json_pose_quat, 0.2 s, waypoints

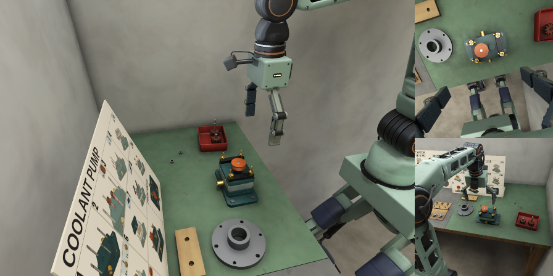R 439 -60 207, 0 0 -100, -1 -100 0, 138. Base. Camera 687 426 522, -19 -82 -54, -97 23 -2
{"arm": {"position": [0.439, -0.060, 0.207], "rotation": [0.002, -1.000, 0.007, -0.001], "gripper": 0.138}, "base": [0.000, 0.000, 0.000]}

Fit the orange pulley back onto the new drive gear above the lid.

{"done": true}
